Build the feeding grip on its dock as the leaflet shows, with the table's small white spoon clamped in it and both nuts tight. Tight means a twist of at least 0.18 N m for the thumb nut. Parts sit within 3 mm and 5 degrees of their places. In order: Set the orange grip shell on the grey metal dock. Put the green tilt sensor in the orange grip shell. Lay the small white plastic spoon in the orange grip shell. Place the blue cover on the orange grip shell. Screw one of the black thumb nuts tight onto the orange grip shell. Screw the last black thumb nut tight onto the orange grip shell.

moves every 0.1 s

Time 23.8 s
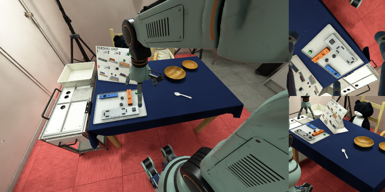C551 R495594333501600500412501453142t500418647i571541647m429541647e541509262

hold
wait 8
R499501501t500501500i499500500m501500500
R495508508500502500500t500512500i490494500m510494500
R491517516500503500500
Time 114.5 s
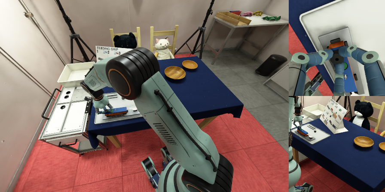C551 R434655343500600500563500578019t500484645i517503644m488514645e492543300

hold
Rt501524486i464500479m520467477
R501501500500505500500t501524486i465501480m520467477
R501501499500511500500t501524486m520466477
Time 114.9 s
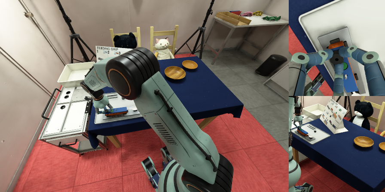C551 R434655343500600501566499575018t500483645i516504644m487513645e492543300

R501501499500509500500t501524486i465501480
Rt501524486i465502480m520466476
Rt501520487i464500478m528481477
R502501501t500508496i490483490m520508494
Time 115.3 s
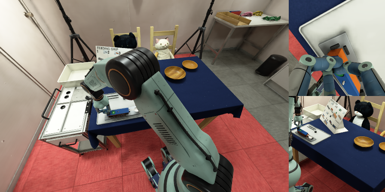C551 R434655343500600501570499571011t500504633i485510628m495483632e492543300

R500500500500501500500t500498504i505487503m513511500
Rt500494506i509491507m509512501
Rt500484508i520498512m499517505
Rt500470511i534506515m486525508
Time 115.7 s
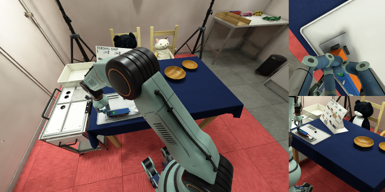C551 R433654343500600500571500570007t500502636i487507632m491485638e492542300

Rt500469511i535508515m481528509
Rt500478508i532510512m484527508
Rt500488503i517505504m482526509
Rt500494500m480526508
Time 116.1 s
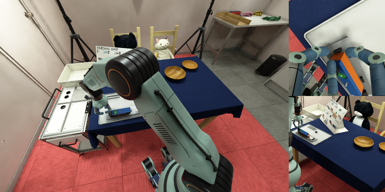C551 R433654342500600500571499570031t500474647i523515647m484497640e492543300

Rt500496499m479527507
Rt500497500m478528507
Rm479527506
Rm482527505
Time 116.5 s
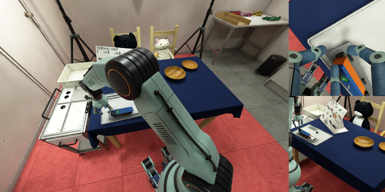C551 R433654343501600500571499570043t500470647i526515647m474511645e492543300

Rm483524504
Rm486523503
hold
R503505501m491517502
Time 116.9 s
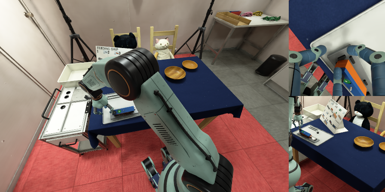C551 R433654343502600500571499570049t500469647i526515647m469520647e492543300

R503504502m492515502
Rm494512502
R503504501m496510501
R503504501m498508501
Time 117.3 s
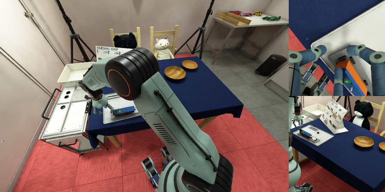C551 R433654343502600500571499570051t500469647i526515647m468523649e492543300

Rm499506500
Rm500504500
R502503501m501503500
Rm502502500
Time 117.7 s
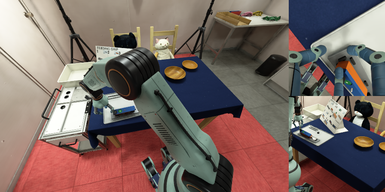C551 R434654343501600500571499570049t500469647i526515647m470523649e492543300

Rm502501499
Rm502500499
R500501500m502499499
R499500500m502499499
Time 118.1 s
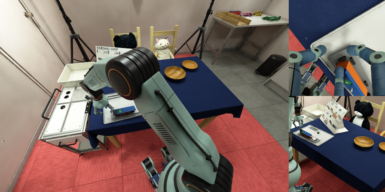C551 R434654342501600500571499570048t500469647i526515647m473522647e492542300

R497500500m502498499
R496499500m501495499
R496497499m500494500
R496495498m499495500
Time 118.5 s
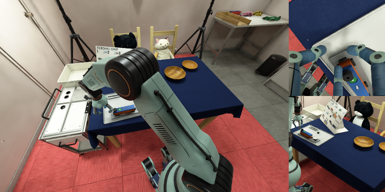C551 R432653342500600501571499571045t500469647i526515647m474517647e491543300

R496493499m500497500
R497489499
R497488499
hold
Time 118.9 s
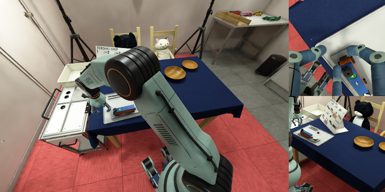C551 R431649342500600501571499571045t500469647i526515647m474516647e492541299

hold
R500500500
hold
R500501503500497500500
R499505509500490500500
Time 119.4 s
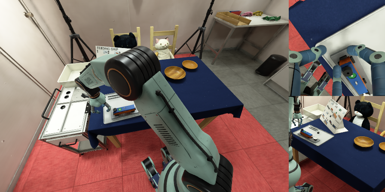C551 R431649342500600501570499572045t500469647i526515647m474516647e492541299

R499508515499485500500
R499509517499483500500
R499509517500482500500
R499509517500482501500
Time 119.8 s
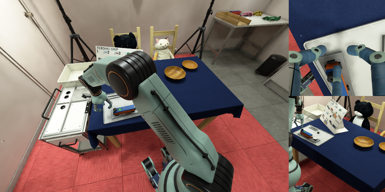C551 R431653349501600500549500587045t500469647i526515647m474515647e490547303

R499512516500483501500
R499517515501484500500
R499520511501488500500
R499522506
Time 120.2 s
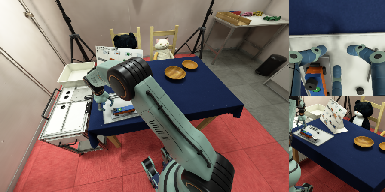C551 R430660355500600500528500596045t500469647i526515647m474515647e488553307

R498519502
R494513500
R490508499500501500500
R486503499500502500500
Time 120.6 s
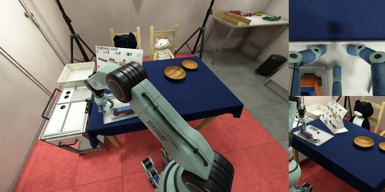C551 R428666356501600500528500596044t500470647i526515647m474515647e485558309

R484501500500503501500
R482501499500503501500
R481501499500503500500
R482500499500504500500t500496501i501499500
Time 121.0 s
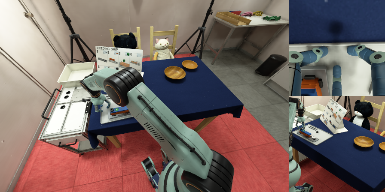C551 R422666356501600499531501595042t500473646i525515647m474515647e482563309

R482500499500504501500t500495501
R482500499501503501500t500494502
R485501499501502501500t500493502
R491501499
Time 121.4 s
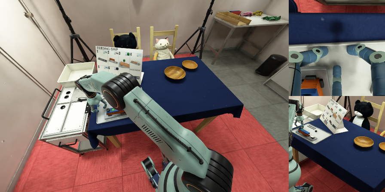C551 R415666356500600500534500594042t500473646i526514647m474515647e479568308

R497500500t500492502
R501498500500501500500
R502494500t500492502
R502489500
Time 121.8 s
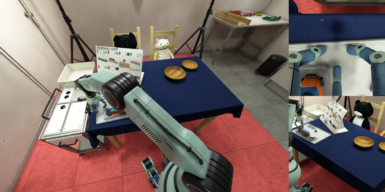C551 R416665356500600500535500594046t500467647i526514647m474515647e479567308

R501483500t500501500
R501479500t500504499
R500481500
R500490500t500503499
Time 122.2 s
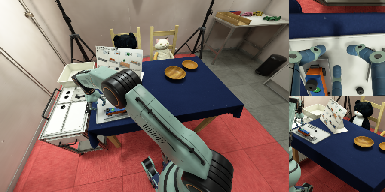C551 R416657356500600500535500594045t500468647i526514647m474515647e481563307

hold
R500500500
hold
R505498503500493500500t500502499i497499499m503498499
R514495510500478500500t500506498i492496497m507495497
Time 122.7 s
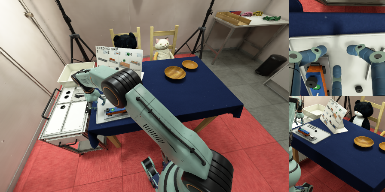C551 R417656356500600500531500595043t500470646i526514647m475515646e482562307

R523492517500464501500t500502500i497499499m502498499
R530491522500454501500t500505499i493496498m506496498
R534492525501448500500t500498502i503502502m497502502
R535495525501447500500t500498501
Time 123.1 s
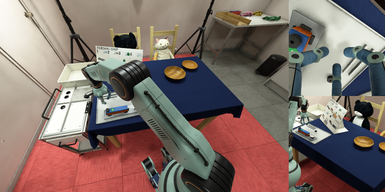C551 R429653365499600500466500594032t500475646i520511645m479512645e489556310

R535498525500446500500
R536500526500447500500t500499500
R536502526501447500500
R535504525501446500500
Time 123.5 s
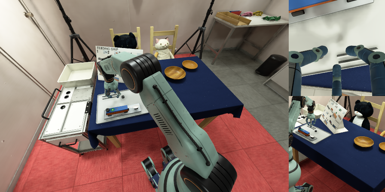C551 R445652376499600499408499540040t500472647i524514647m476514647e497554315

R530508522501452499500
R521514516501467499500
R512515509501481500500
R505508503500492500500
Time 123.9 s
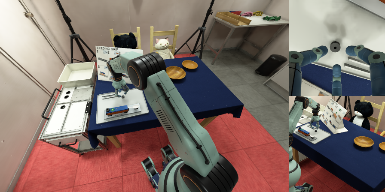C551 R455657383500600500401499488040t500472647i524514647m476514647e500555319

hold
hold
R500506500501500500500
R501513500
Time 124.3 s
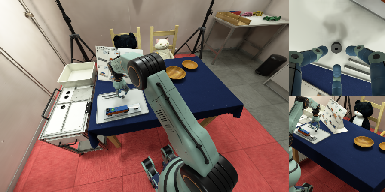C551 R456659383500600500401500487040t500472647i524514647m476514647e500556320

R501515500
R500514500
R500512500
R500511500
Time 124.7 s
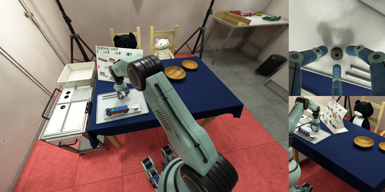C551 R456665383500600500401500487040t500472647i524514647m476514647e499559321

R500507500
hold
hold
Rt500505500i495497500m504497500
hold
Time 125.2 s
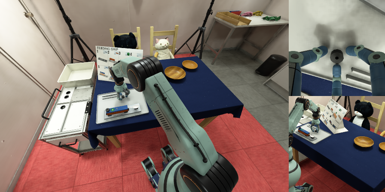C551 R456667383500600500401500487039t500473647i523514647m476514647e499560321

Rt500505500i495497500m505497500
Rt500505500i495497500m505498500
Rt500505500i495497500m505498500
Rt500505500i495497500m505497500
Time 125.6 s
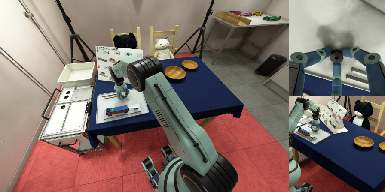C551 R456667383500600500401500487025t500480647i517510647m482511647e499560321

Rt500505500i495497500m505497500
Rt500503499i495497498m504497498
Rt500507496i490494494m509495494
Rt500511494i485491490m514492491
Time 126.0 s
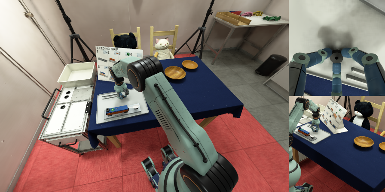C551 R456666383500600500401500487022t500481647i515509647m483509647e499560321

Ri486492491
Ri487492492
Ri487492493
hold
hold
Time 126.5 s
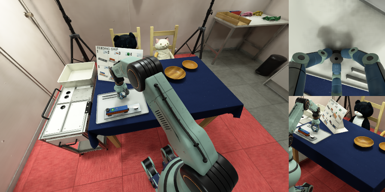C551 R456667383500600500401500487020t500482646i515509646m484509646e499560321

R500494500
R500487499500499499500
R500483495500494499500
R499483491500486500500
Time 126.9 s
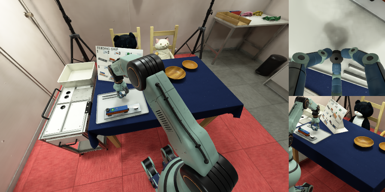C551 R456661382500600500402501480020t500482646i515509646m484509646e500557320

R498484484500472500500
R497486476500459500500
R497487472500454500500
R497487472500454500500
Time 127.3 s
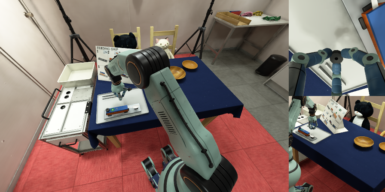C551 R454655372500600501431500428020t500482646i515509646m484509646e501548314

R497487473500453499500
R497488473500454499500
R497487473500453500500i488492493m514494494
R497487473500454500500
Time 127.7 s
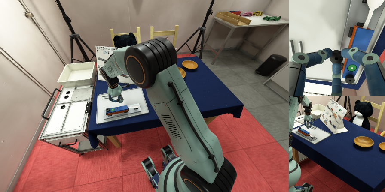C551 R453649360500600501495501400020t500482646i515509646m484509646e502539306

R497487473499454499500
R497488474499455499500
R498495478500463500500
R498501484500473500500
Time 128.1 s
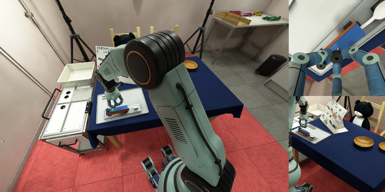C551 R451646350500600501553501415020t500482646i515509646m484510646e504533300

R499502492499485500500
hold
hold
hold
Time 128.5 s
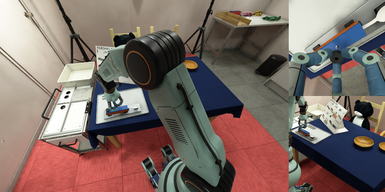C551 R451646348500600500560500420020t500482646i515509646m484510646e504533299

R499507500
R499514500
R500514501
R500509501
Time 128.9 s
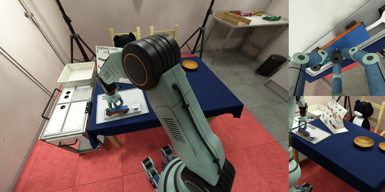C551 R451651348500600500560500420020t500482646i515509646m484510646e502535301

R500506500
R500505500501500500500
R500505500
R500504500500504500500
